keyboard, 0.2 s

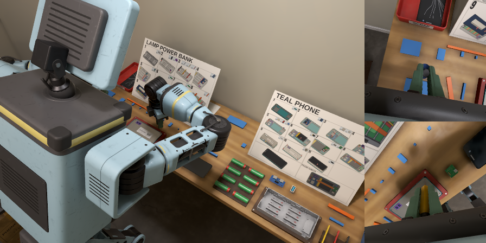R -109 986 871, 0 100 1, 40 1 -92, 13. L -388 988 1085, 25 90 35, 81 0 -58, 10. Base. Camera 1075, -1 75 67, 100 1 0

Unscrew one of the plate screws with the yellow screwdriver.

R> s1 q25 x13 L> x10
